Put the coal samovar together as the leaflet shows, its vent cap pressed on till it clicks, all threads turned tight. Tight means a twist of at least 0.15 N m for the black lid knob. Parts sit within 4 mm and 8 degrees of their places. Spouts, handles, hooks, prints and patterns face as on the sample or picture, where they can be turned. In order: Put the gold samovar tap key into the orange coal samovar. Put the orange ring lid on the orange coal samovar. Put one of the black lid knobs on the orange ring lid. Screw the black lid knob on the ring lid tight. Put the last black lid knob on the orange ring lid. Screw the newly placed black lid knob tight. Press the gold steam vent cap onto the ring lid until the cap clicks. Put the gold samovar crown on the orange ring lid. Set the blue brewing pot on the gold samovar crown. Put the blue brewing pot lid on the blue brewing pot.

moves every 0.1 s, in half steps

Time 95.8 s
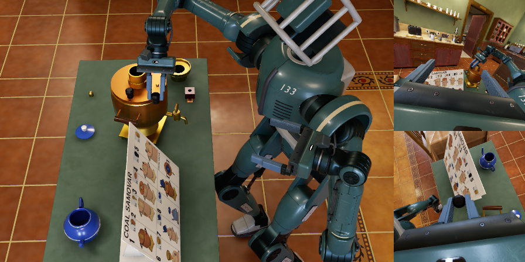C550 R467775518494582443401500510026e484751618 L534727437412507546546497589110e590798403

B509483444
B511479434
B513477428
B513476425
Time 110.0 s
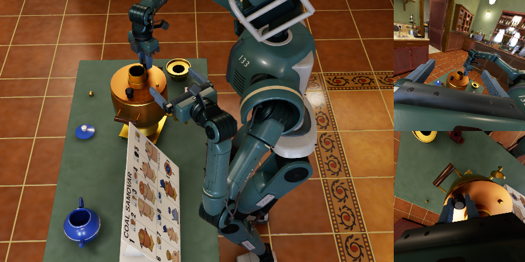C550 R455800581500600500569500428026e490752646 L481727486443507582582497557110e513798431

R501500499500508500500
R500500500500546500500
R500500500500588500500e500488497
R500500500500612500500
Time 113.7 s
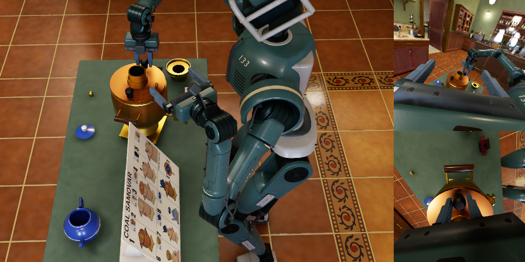C550 R453800581500600500600500492033e492739645 L481727486443507582582497557110e513798431

R500500500500492500500
R500500500500454500500
R500500500500412500500
R500502500500388500500e499508501
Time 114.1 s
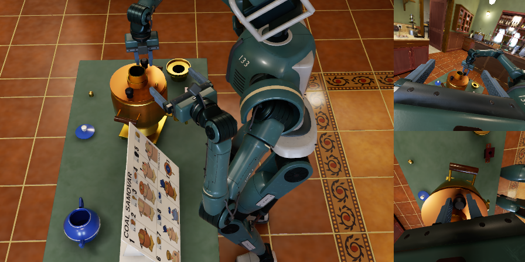C550 R453800581500600500597500523033e492740645 L481727486443507582582497557110e513798431

R500502500499384499500
R500500500499384499500
R500500500500384500500
R500500500500382500500
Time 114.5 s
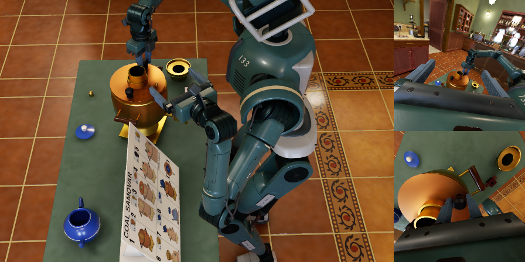C550 R453800581500600500549500587033e491742646 L481727486443507582582497557110e513798431

R500500500500382500500e500506503
R500500500500384500500
R500500500500382500500
R500500500500382497500
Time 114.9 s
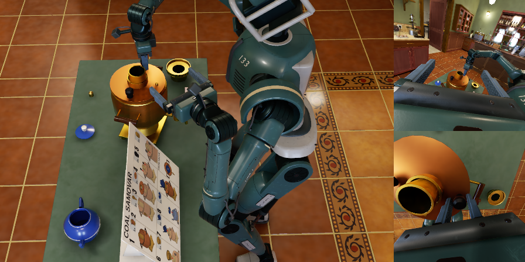C550 R453800581500600500468500595033e491744646 L481727486443507582582497557110e513798431

R500500500500384497500
R501500499499384499500e500506503
R501500499500382500500
R500500500500382500500
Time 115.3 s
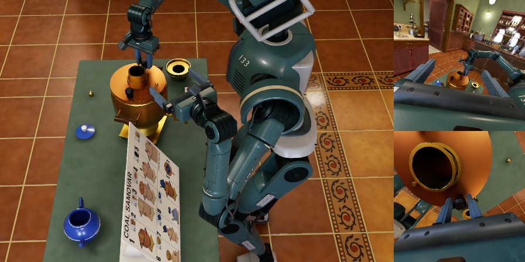C550 R453800581500600500408500540033e491746646 L481727486443507582582497557110e513798431

R500500500499382499500
R499500501499384499500
R500500500500384500500e499504499
R500500500500384500500
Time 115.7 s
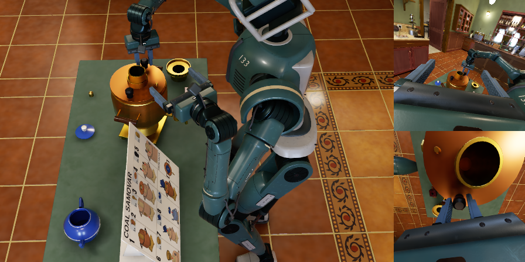C550 R453800581500600500409500459033e490748646 L481727486443507582582497557110e513798431

R501500499499382499500
R500500500499382499500
R500500500500384500500
R500500500500384500500e499504499
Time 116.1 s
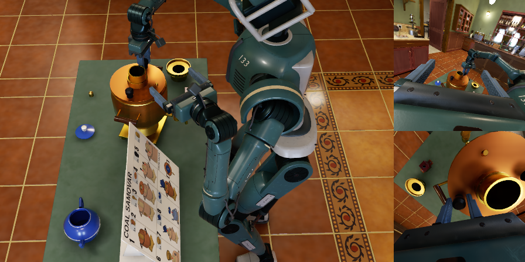C550 R453800581500600500470500405033e490750646 L481727486443507582582497557110e513798431

R500500500501384499500
R500500500500384500500
R500500500500388500500
R500500500500414500500e500500500
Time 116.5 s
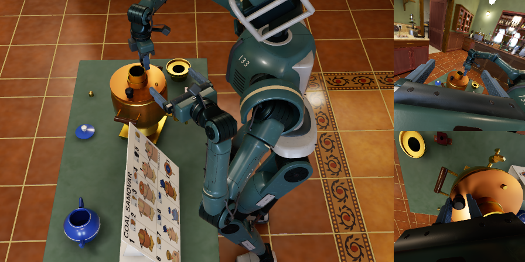C550 R453800581500600500540500408033e490752646 L481727486443507582582497557110e513798431

R500500500501444499500
R500500500500472500500
hold
hold
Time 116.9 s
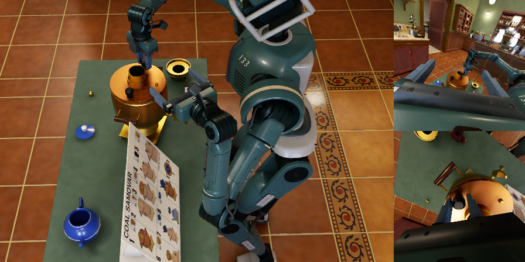C550 R453800581500600500570500429033e490751646 L481727486443507582582497557110e513798431

R500500500500502500488
hold
hold
hold
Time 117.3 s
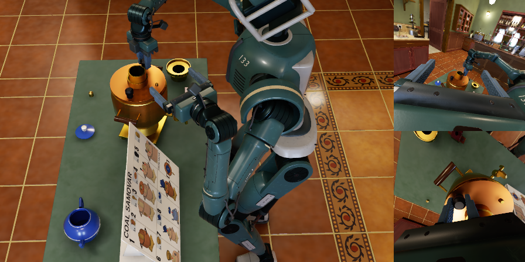C550 R453800581500600500569500428026e490751646 L481727486443507582582497557110e513798431

R500500500500508500500
R500500500500546500494
R500500500500588500500
R500500500500610500500
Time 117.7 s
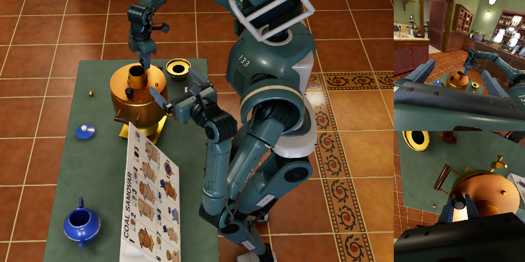C550 R453800581500600500544500410026e490751646 L481727486443507582582497557110e513798431

R500500500500616500500e500490497
R500500500500618500500
R500500500501618501500
R500500500501616501500
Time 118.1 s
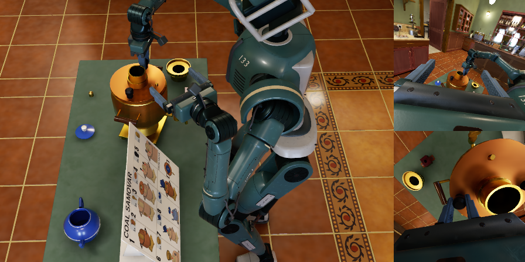C550 R453800581500600500473500404026e490750646 L481727486443507582582497557110e513798431

R500502500501616501500e501488499
R500500500501616501500
R500500500501618501500
R499500501501618501500
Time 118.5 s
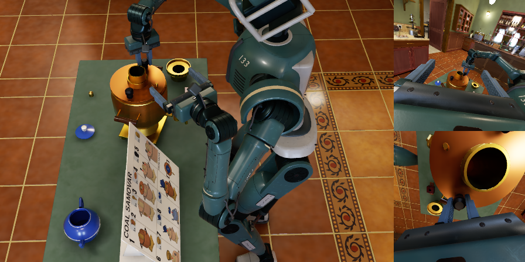C550 R454800581500600499406500465026e491748646 L481727486443507582582497557110e513798431

R499500501501616501500
R499500501501616501500e501486499
R500500500503616500500
R500500500503616500500
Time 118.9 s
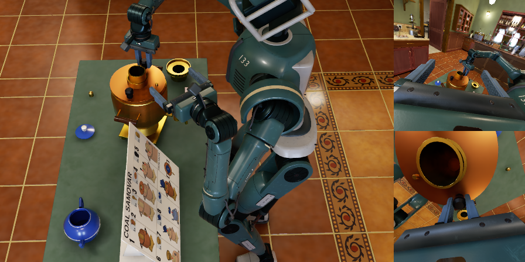C550 R453800581500600499411501545026e491746646 L481727486443507582582497557110e513798431

R500502500503618500500
R500500500503618500500e501484496
R500500500503618500500
R500500500503616500500
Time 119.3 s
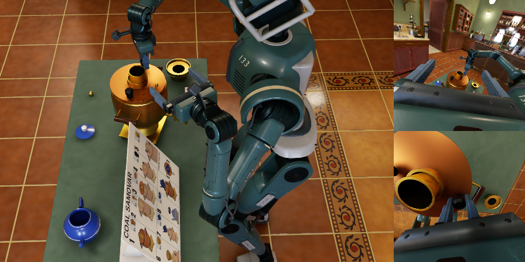C550 R453800581500600499474501597026e491744646 L481727486443507582582497557110e513798431

R499502501503616500500
R499500501503616500500
R499500501503618500500
R501500501503618500500e501484496
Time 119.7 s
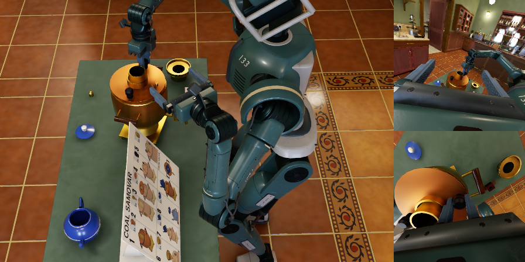C550 R453800581500600499554501584026e492743646 L481727486443507582582497557110e513798431

R501502501503618500500
R501500501503616500500
R500500500501612499500
R500500500501586499500e500484492
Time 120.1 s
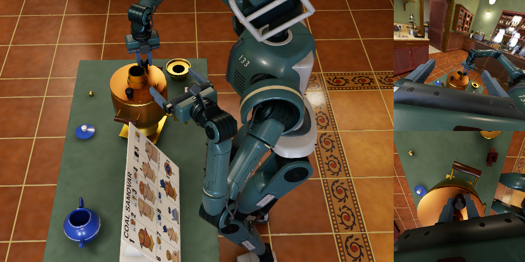C550 R453800581499600499598501518026e492740646 L481727486443507582582497557110e513798431

R500500500501556499500
R500500500501528499500
hold
hold
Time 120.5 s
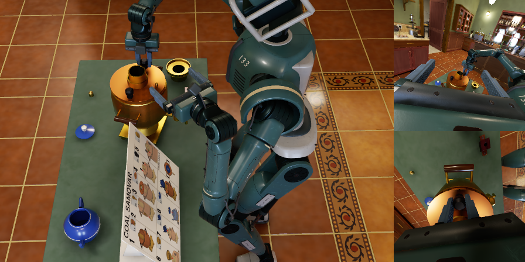C550 R453800581499600499600501492026e492738645 L481727486443507582582497557110e513798431

R500500500501500499510
R500500500501500499507
hold
hold
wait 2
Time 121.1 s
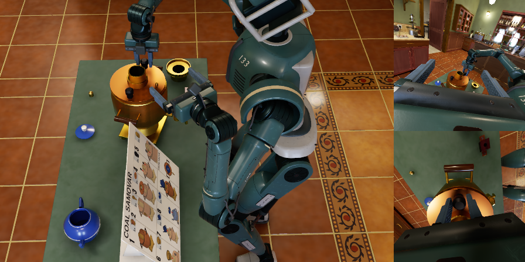C550 R453800581500600500600500492033e492738645 L481727486443507582582497557110e513798431

R501500501501492499500
R501500501500452500500
R500500500500412500500
R499500501499388499500
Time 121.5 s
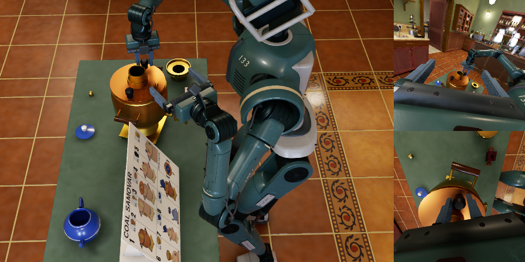C550 R454800581500600500594500533033e492740645 L481727486443507582582497557110e513798431

R500502500500384497500
R500500500500384500500
R500500500500382500500e499508501
R500500500500382500500
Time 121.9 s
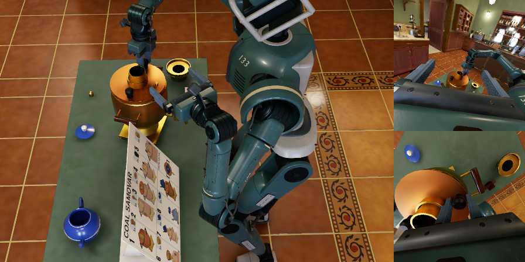C550 R453800581500600500539500592033e491743646 L481727486443507582582497557110e513798431

R500500500499384499500
R500500500499384499500
R500500500500382500500e497506497
R499500499500382500500
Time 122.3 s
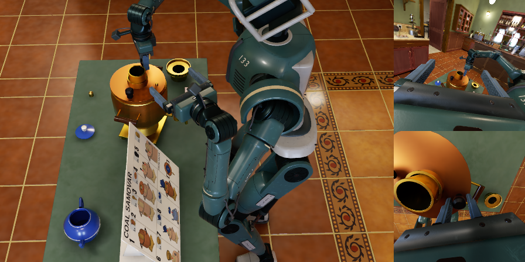C550 R453800581500600500458500591033e491745646 L481727486443507582582497557110e513798431

R499500499500384500500
R500500500499384499500
R501500501499384499500
R500500500500384500500e499502499
